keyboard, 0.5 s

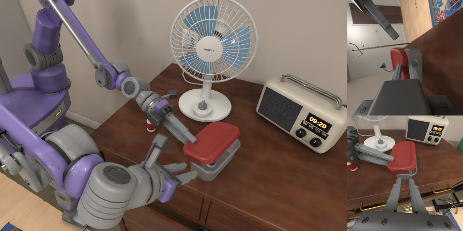R 40 429 303, 55 59 59, 73 0 -68, 22. L 53 439 408, 70 32 -64, -24 95 21, 19. Camera 1375, 1 64 77, 100 -2 0

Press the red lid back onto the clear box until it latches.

R> x22 L> d9 f10 s8 j1 x19
